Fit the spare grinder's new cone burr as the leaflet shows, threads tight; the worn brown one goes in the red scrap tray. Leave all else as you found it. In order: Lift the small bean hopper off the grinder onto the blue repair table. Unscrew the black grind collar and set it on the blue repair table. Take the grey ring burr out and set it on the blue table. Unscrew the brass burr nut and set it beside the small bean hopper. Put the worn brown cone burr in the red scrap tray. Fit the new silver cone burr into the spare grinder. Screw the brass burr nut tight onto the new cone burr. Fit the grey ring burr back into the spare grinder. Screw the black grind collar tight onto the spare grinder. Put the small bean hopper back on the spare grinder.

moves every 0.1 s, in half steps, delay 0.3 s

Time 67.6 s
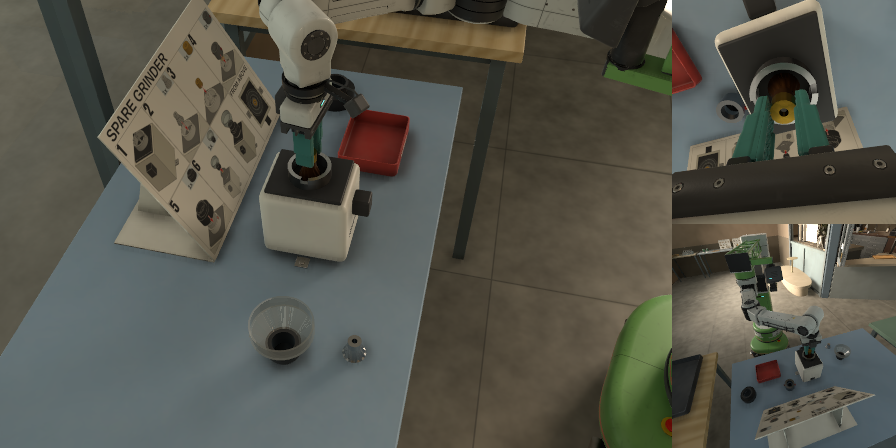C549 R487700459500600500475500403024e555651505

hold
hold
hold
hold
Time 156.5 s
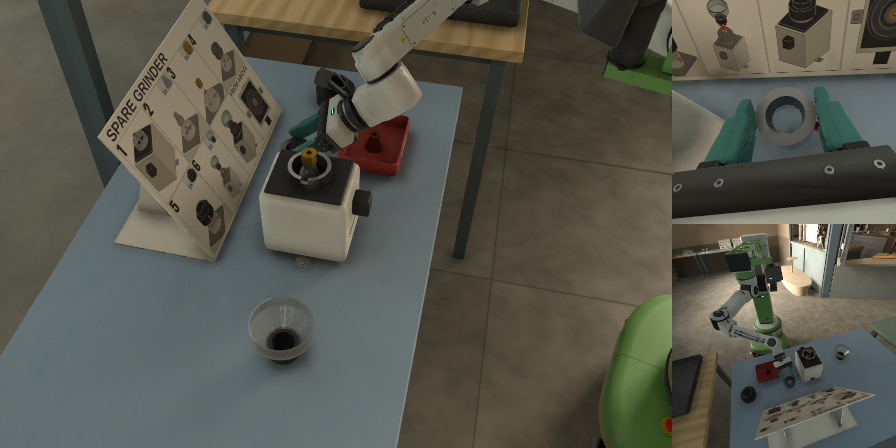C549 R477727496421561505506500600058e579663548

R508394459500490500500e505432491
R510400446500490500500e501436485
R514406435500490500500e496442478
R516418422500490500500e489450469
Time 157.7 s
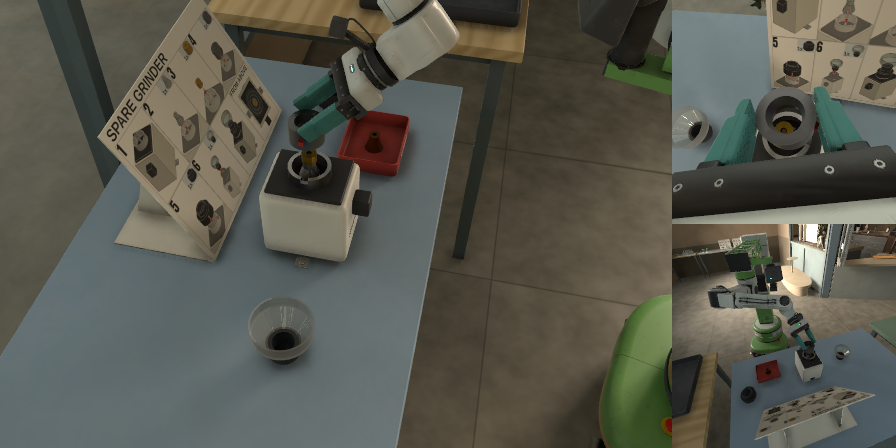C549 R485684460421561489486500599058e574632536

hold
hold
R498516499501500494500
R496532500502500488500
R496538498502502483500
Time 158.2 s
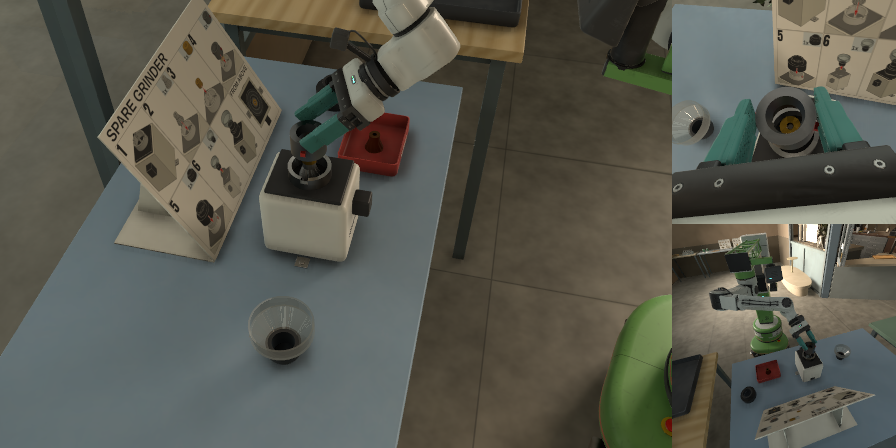C549 R485687458422561488484500599058e573634535

R500532500503500486500
R502524501502500492500
R502514501
R498508499
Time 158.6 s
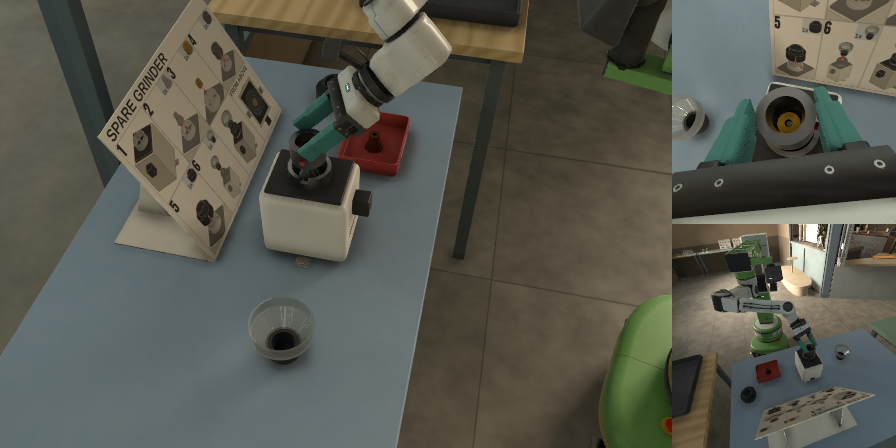C549 R484692458426567489485500599058e571636533

R496504498
R500502500500500504500
R502500501498500508500e504498505
R504502502498500512500e505500507
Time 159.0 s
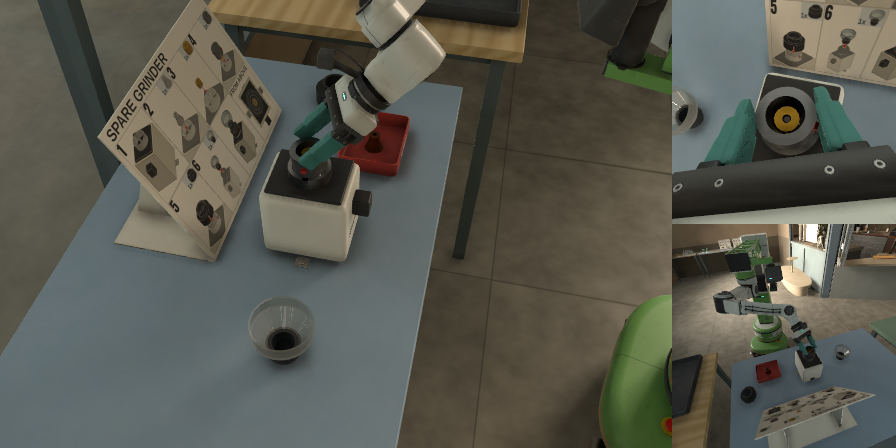C549 R484696458429570489485500599058e570638533

R504502502497500514500
R504500500499500511500
hold
hold
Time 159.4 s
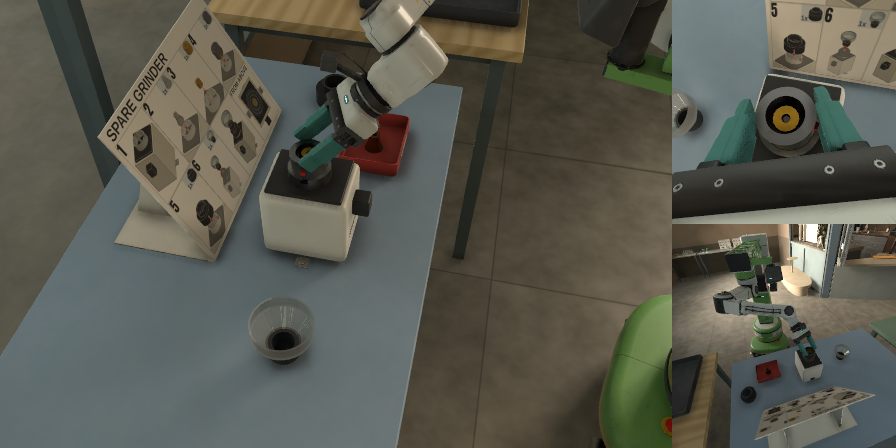C549 R484697458427567489485500599058e570638533

R500498500
hold
R500504500499500502500
R503512499
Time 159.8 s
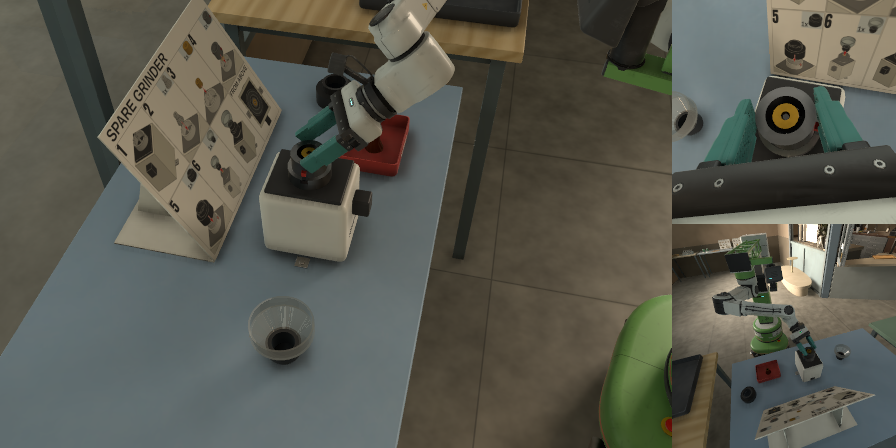C549 R485697458423562488485500599058e571639534

R502518501498500504500
R500516500500500504500
R502512501
hold
hold
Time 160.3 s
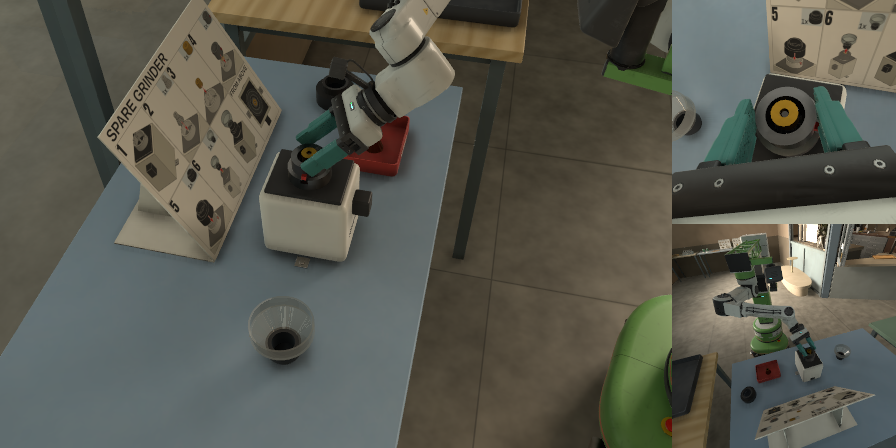C549 R485700458422561488485500599058e570641535

R500502500500500500515
hold
hold
hold
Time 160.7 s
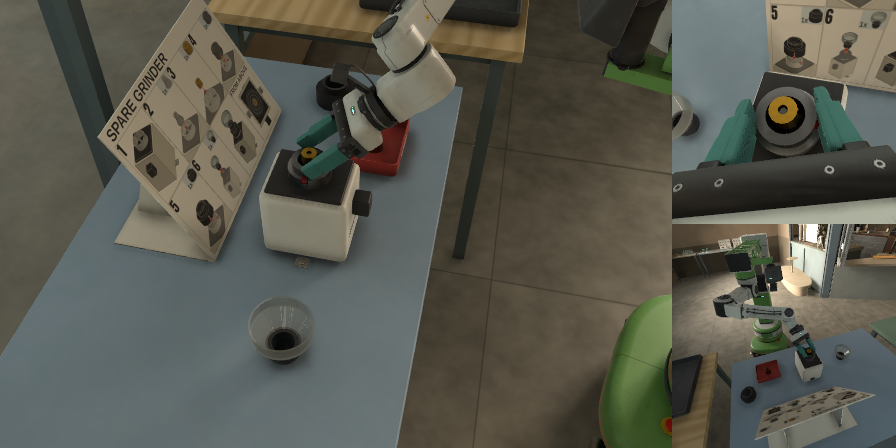C549 R485701458421560488485500599058e570642535

hold
hold
R500494500
R500476500501498498500e504478497
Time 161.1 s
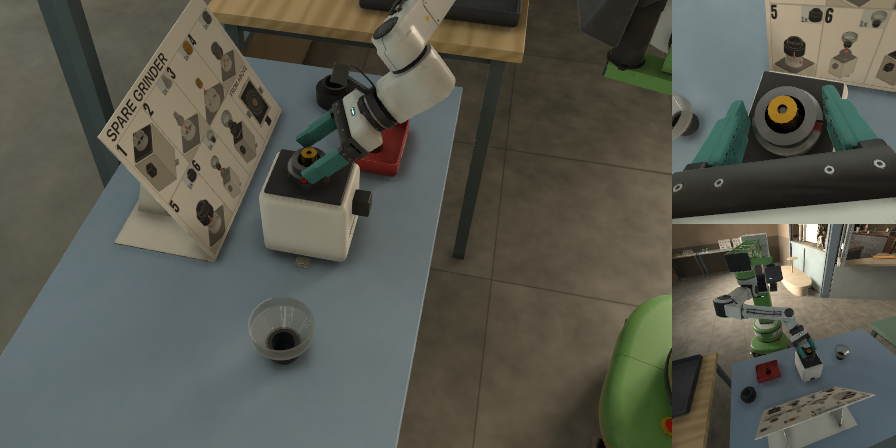C549 R485702458421560488485500599073e570642535

R503452504504496497500e512456499
R506434523516488490500e523434503
R506428548531478484500e535444520
R509450579535470480500e541476542
R513484601534468477500e545498553
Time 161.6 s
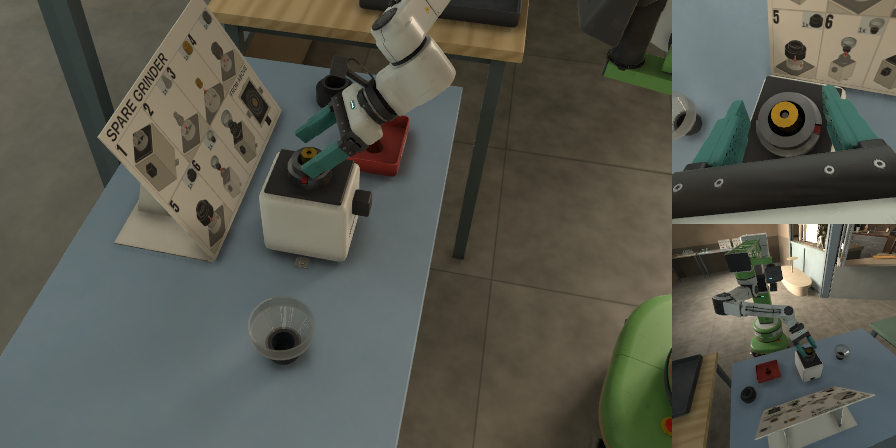C549 R485697458422561488484499599073e571638535

R512510612533466479500
R513524610533464479500
R513538610532462478500
R513544608530462477500
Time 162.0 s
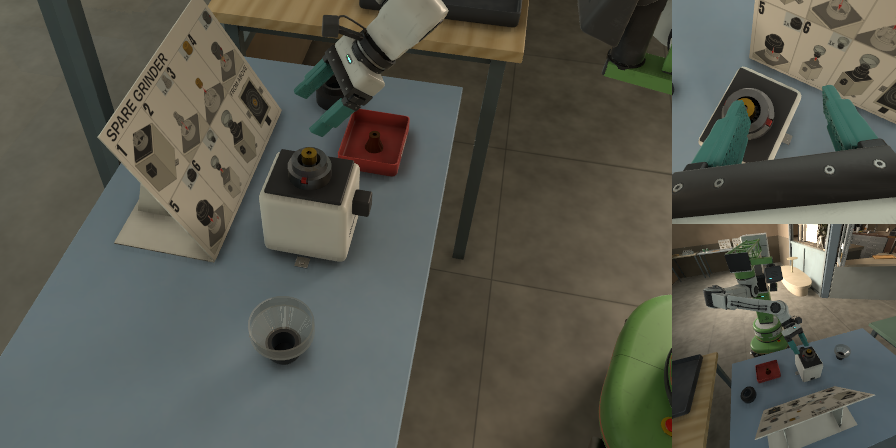C549 R487687473433573490465481592073e579631542

R513546606527460478500
R514548602525460477500
R514552604524458476500
R514554602524458476500
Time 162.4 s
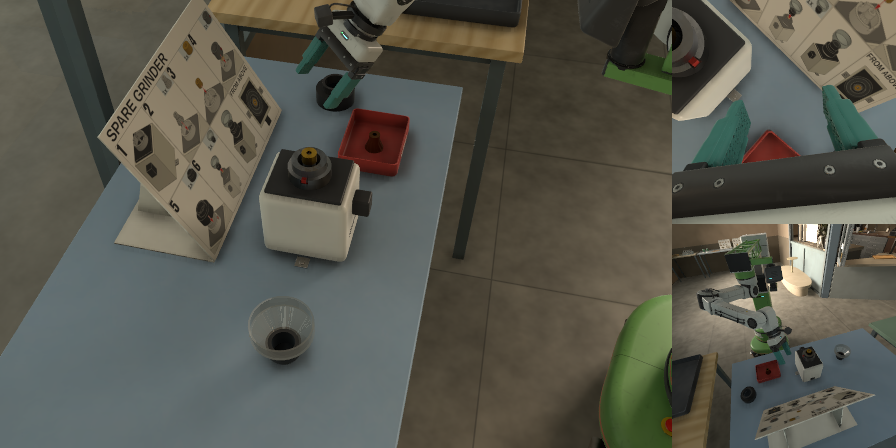C549 R490694496448585492439469573073e586636550

R514556602521458477500
R514556600519456476500
R513560597516456474500
R514562595513454475500
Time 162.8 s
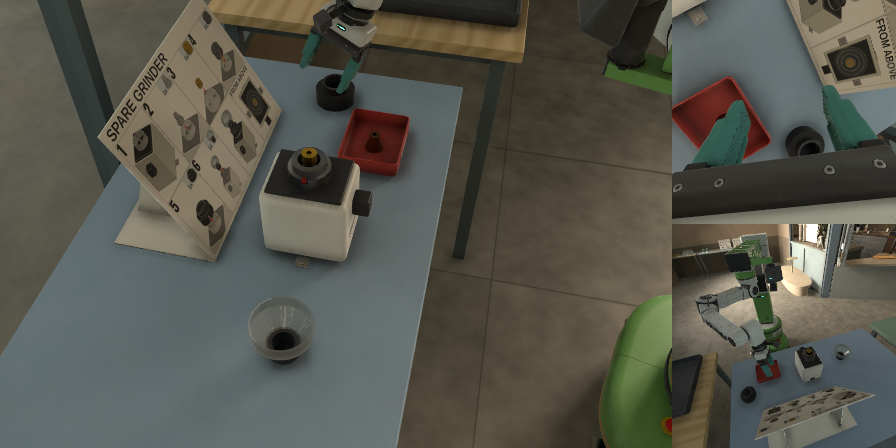C549 R493705517465593494416471546073e589644555

R515564593512454477500
R513562588510456476500
R511558574508462480500
R508548554506470485500
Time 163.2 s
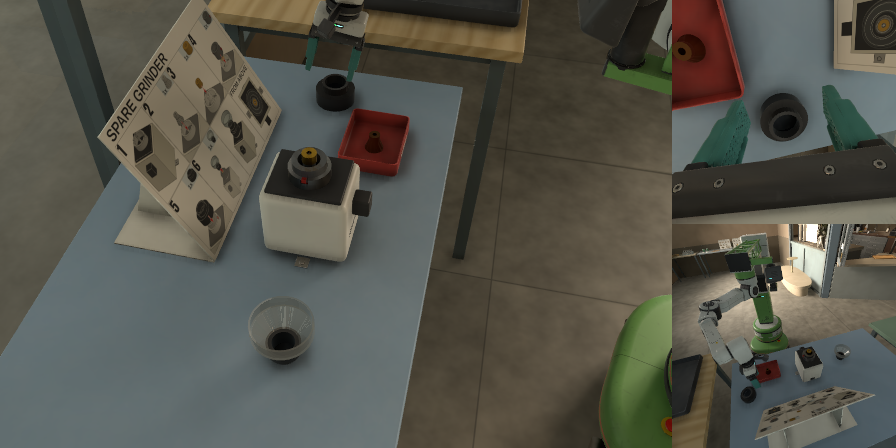C549 R495715535481598496403482519073e586652554

R505528530505484491500
R500510509502494496500
hold
R500498500
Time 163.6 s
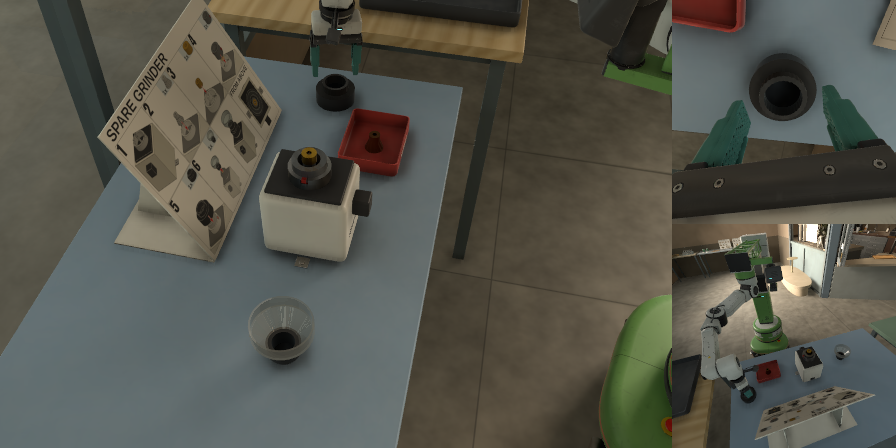C549 R498729554498600499401498487073e581660550

hold
hold
R500520500
R500538500
R501544498
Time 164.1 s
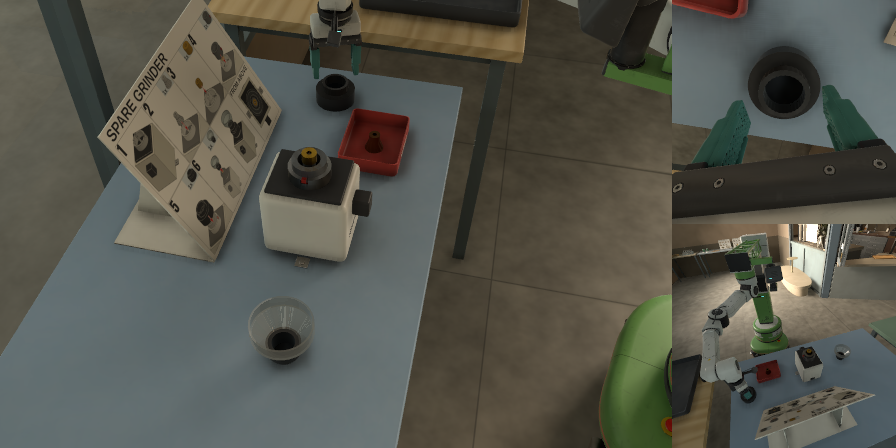C549 R498731555500600500401500484073e580661549

R501534498
R500520500
hold
hold
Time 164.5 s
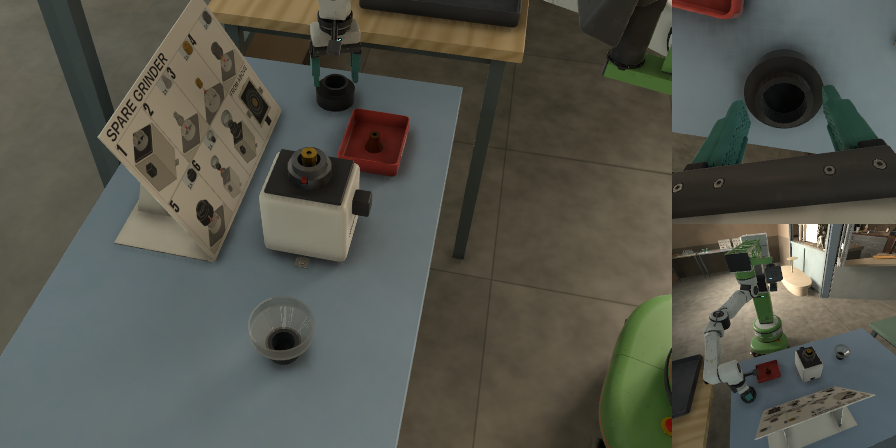C549 R498737555500600500401500484073e579664548

R500498500500500500470
hold
hold
hold
hold
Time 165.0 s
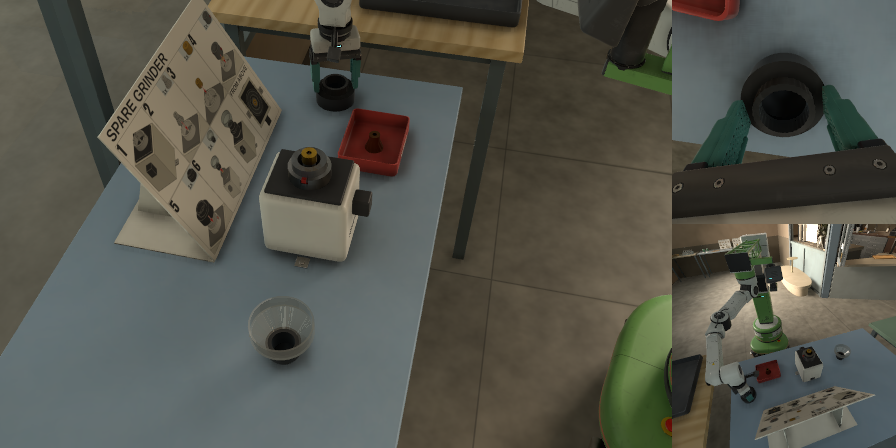C549 R498739555500600500401500484073e579666548

hold
hold
hold
R502476496500496500500
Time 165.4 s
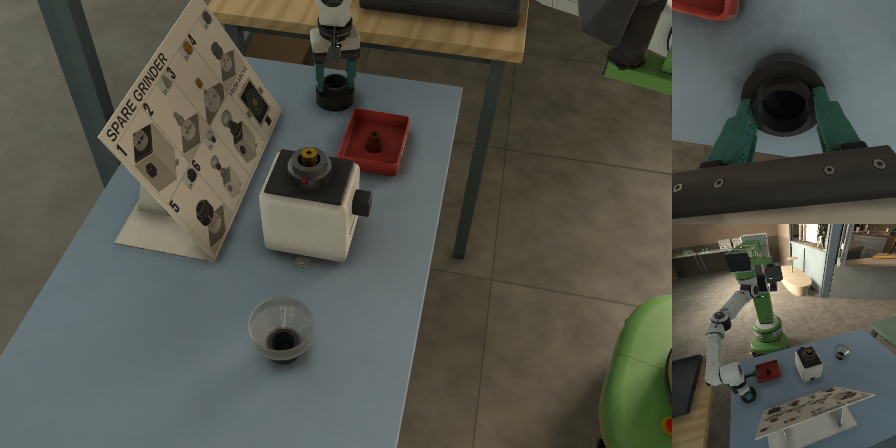C549 R498739555500600500401500484055e579666548

R501450489500490500500
R496428464500480500500
R491422439500468500500
R491420418500462500500
R492422412500460500500
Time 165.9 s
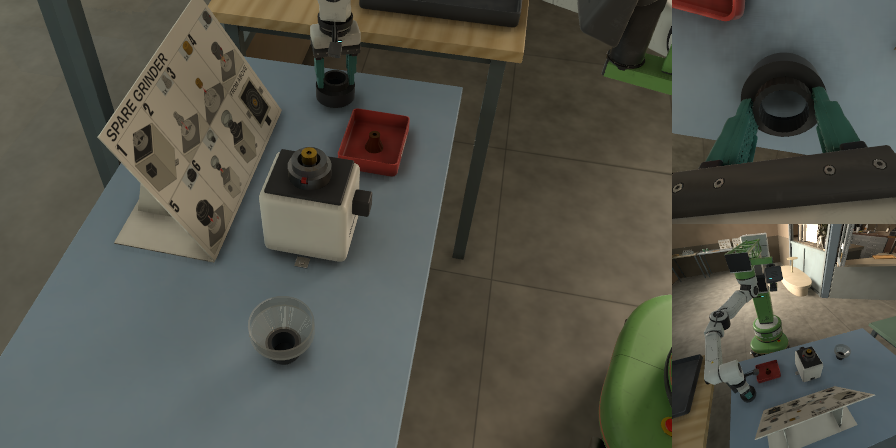C549 R498734554500600500402500481055e580663549

R492428408501460498500
R489432404500460500500
R488436401498460499500
R490438402498460499500
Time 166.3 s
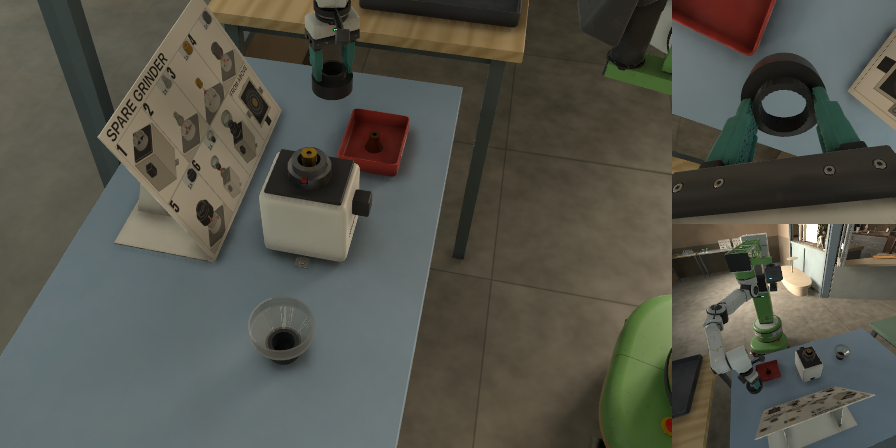C549 R496719539500600500410500457055e578653547

R491438401500460500500
R491440401500460500500
R488442397500460500500
R488446397500460500500
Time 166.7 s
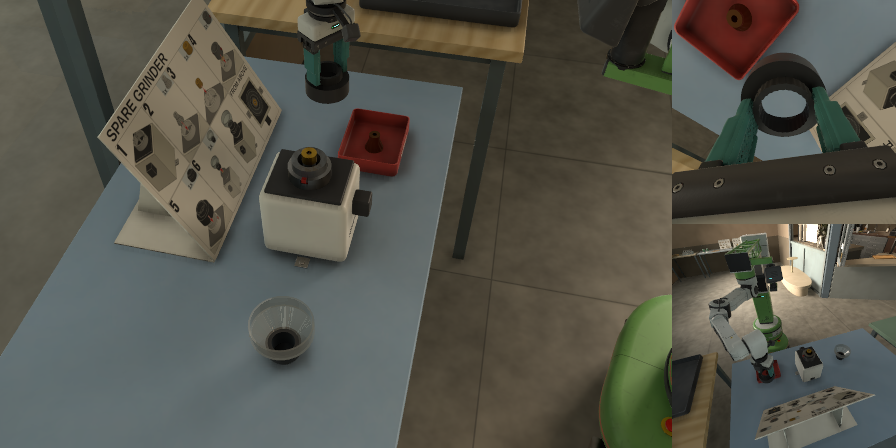C549 R494707521500600500423500436055e574646541

R489448395500460500500
R489450395500460500500
R488454392500460500500
R489462391500460500500
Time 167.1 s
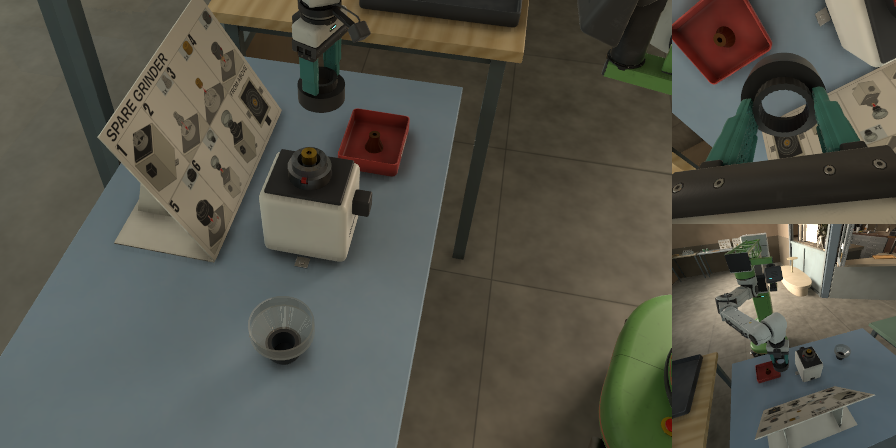C549 R492693498500600500448500414055e568640530

R489476391500460500500
R488490397500462500500
R492514424500470500500
R496530455499478502500
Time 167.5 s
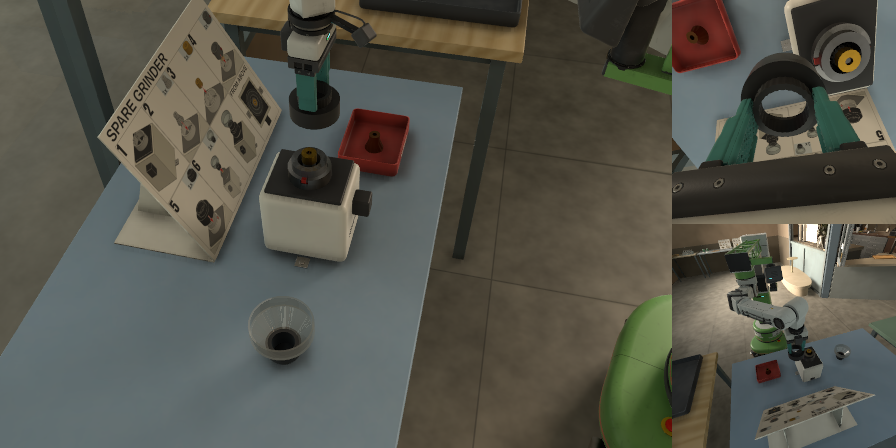C549 R489684475500600500475500403055e561636515

R498524483499488502500
hold
hold
R502500501
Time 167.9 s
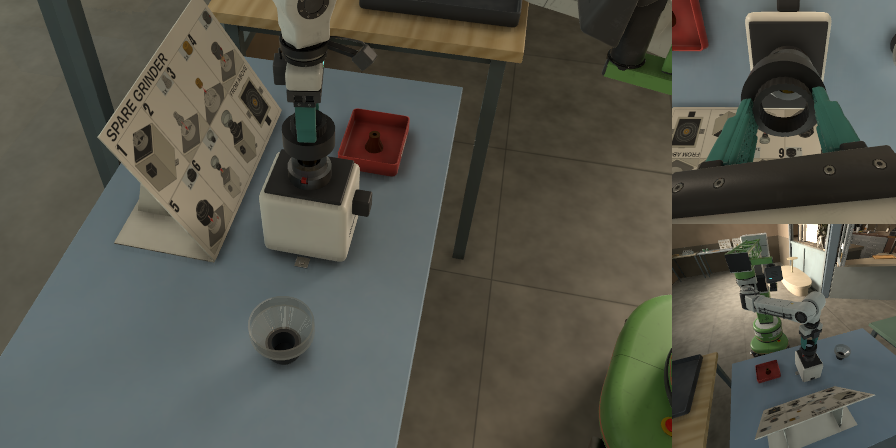C549 R487686459500600500497500400055e557638503

hold
hold
R500514500
R500532500
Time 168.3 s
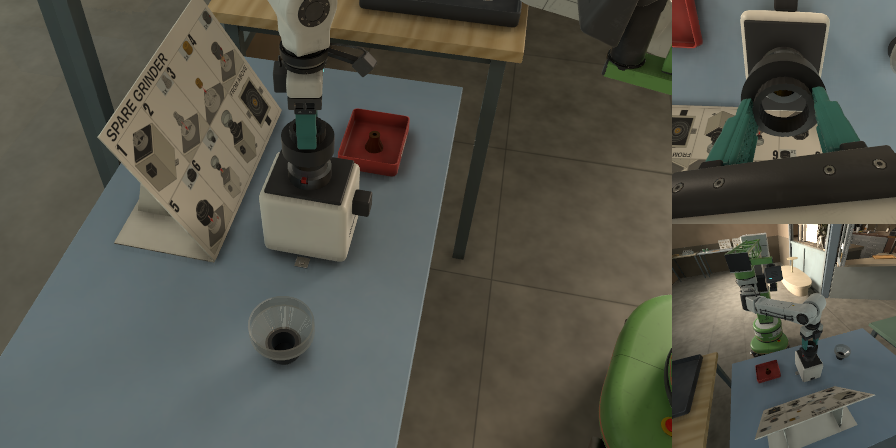C549 R487687459500600500499500400055e557639503

R500542500
R502536501
R502526501
R500518500
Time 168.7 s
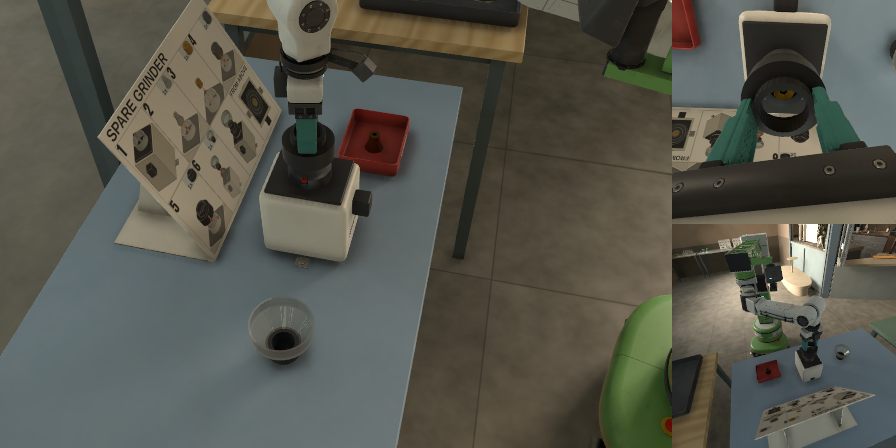C549 R487691459500600500499500400055e557640503

R501514498
R501512498
R500506500
hold
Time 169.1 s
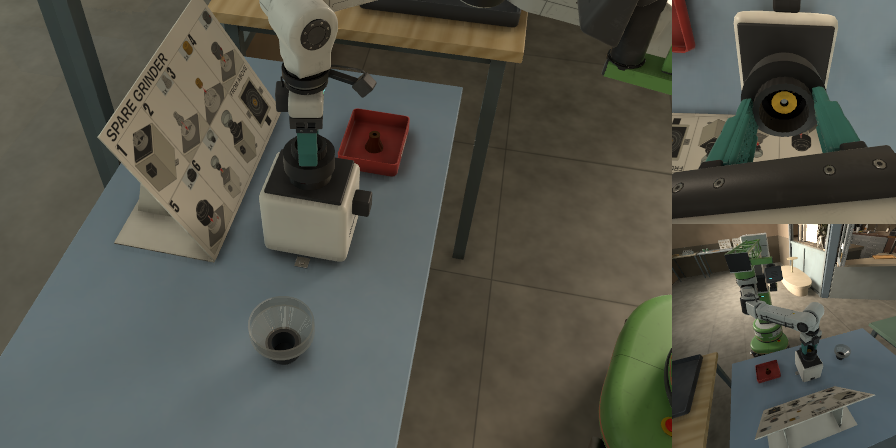C549 R487696459500600500499500400055e556643504

hold
R500504500500544500500
R500504500500588500500
R500504500500608500500
R500504500500610500500
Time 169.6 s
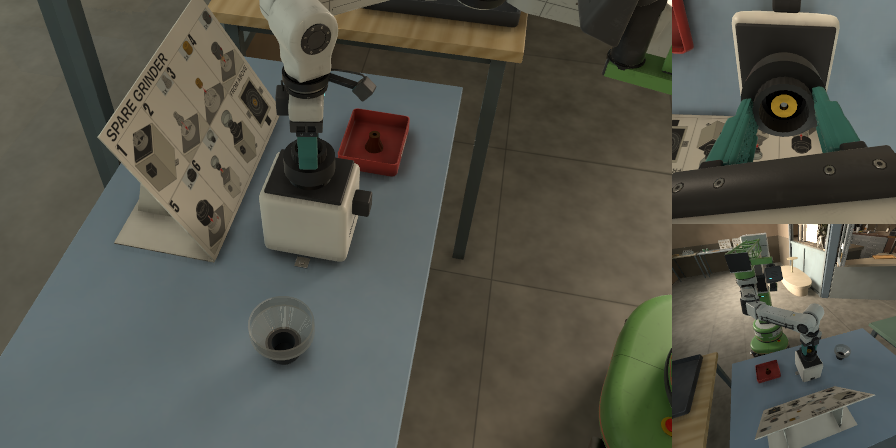C549 R487698459500600500499500400055e556644505

R500504500500610500500
R500504500500610500500
R500502500500610500500
R500502500500612500500
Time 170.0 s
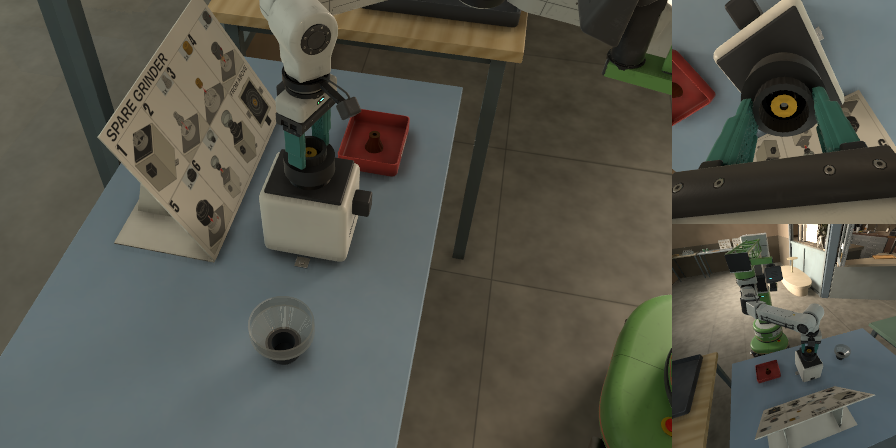C549 R487698459500600500444500417055e556643504

R500502500500612500500
R500502500500610500500
R500502500500610500500
R500502500500612500500e503490499
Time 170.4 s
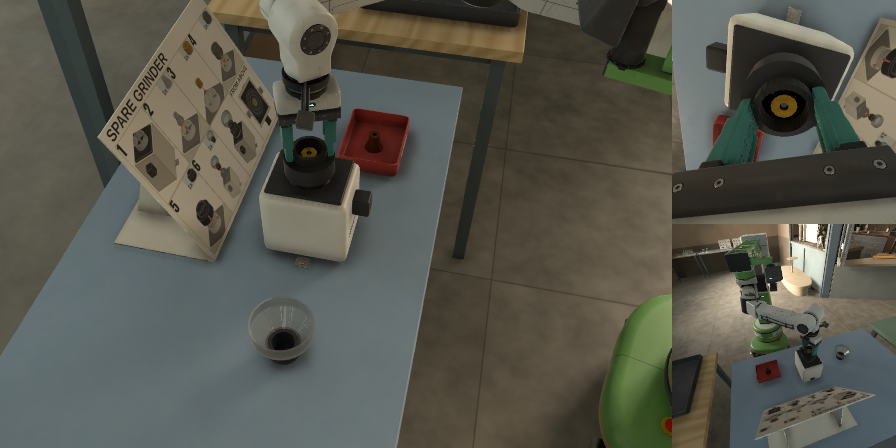C549 R487698459500600500400500490055e556643504

R500502500500612500500
R500502500500610500500
R500502500500610500500
R500502500500610500500
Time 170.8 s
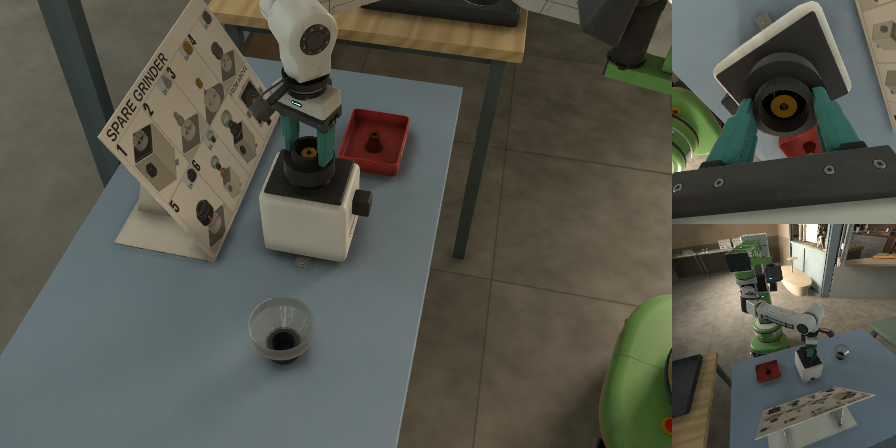C549 R487698459500600500423500563055e556641504

R500502500500610500500
R500502500500610500500
R500502500500610500500
R500502500500610500500
